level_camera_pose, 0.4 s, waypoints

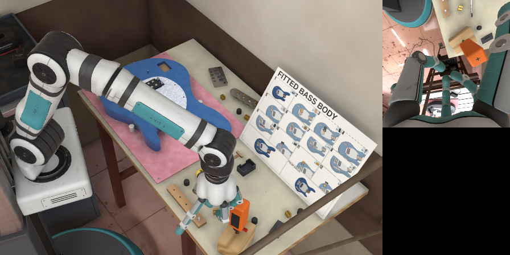R 42 1106 713, 0 100 0, 83 0 -56, 18, tips 0 -17 133, 112 -36 129, 10 13 132, -10 14 133, -113 -37 129. Base. Camera 1354, -1 74 67, 100 2 0
R511777428500600500583500444018t500500500i500500500m500500500r500500500l500500500 B500500500

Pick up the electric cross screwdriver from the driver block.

Rr499499500l500500501 B569509500
